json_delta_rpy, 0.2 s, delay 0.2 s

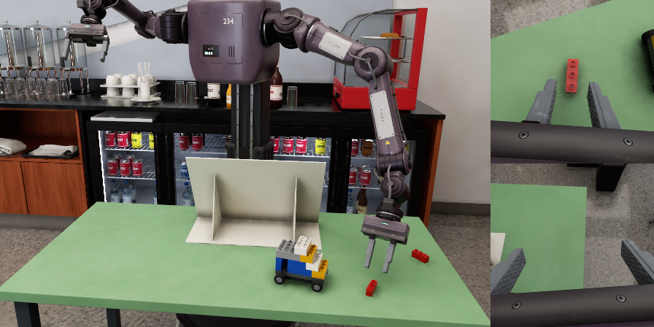R 345 -393 546, 60 28 -75, 46 -89 4, 110. L 396 599 60, 58 -5 -81, -9 -100 0, 35. Base. Camera 1428 721 633, -86 -42 -29, -44 90 1

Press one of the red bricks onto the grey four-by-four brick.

{"left": {"position": {"x": 8.9, "y": -0.7, "z": -12.4}}}
